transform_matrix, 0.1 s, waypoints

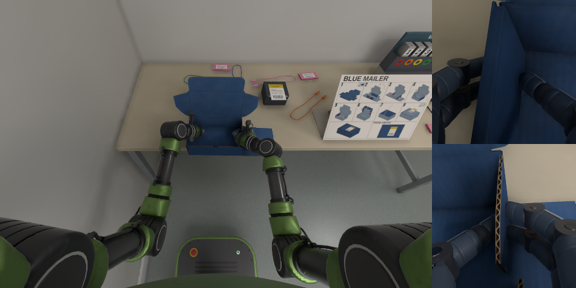R 641 -122 836, 83 5 -56, 4 -100 -2, 0, tips 0 -7 144, 12 7 146, -12 7 145. L 645 120 832, 62 17 -77, 3 -98 -19, 23, tips 0 21 144, 12 -19 146, -12 -19 146. Base. Head 0 58. Camera 99 0 1577, 53 0 -85, 0 -100 0
right matrix: 0.563 0.043 0.825 0.641 0.010 -0.999 0.045 -0.122 0.826 -0.017 -0.563 0.836; gripper: 0.000; thumb: 0.000 -0.007 0.144; index: 0.012 0.007 0.146; middle: -0.012 0.007 0.145
left matrix: 0.783 0.031 0.621 0.645 -0.096 -0.981 0.170 0.120 0.614 -0.193 -0.765 0.832; gripper: 0.023; thumb: 0.000 0.021 0.144; index: 0.012 -0.019 0.146; middle: -0.012 -0.019 0.146
base: 0.000 0.000 0.000
head: 0.000 1.013

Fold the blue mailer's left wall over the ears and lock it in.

right matrix: 0.543 0.052 0.838 0.639 0.012 -0.998 0.053 -0.121 0.839 -0.019 -0.543 0.829; thumb: 0.000 0.016 0.131; index: 0.012 -0.017 0.132; middle: -0.012 -0.014 0.133
left matrix: 0.787 0.027 0.616 0.646 0.015 -1.000 0.025 0.124 0.617 -0.011 -0.787 0.824; gripper: 0.002; thumb: 0.000 0.014 0.142; index: 0.012 -0.015 0.145; middle: -0.012 -0.013 0.144
head: -0.004 1.013
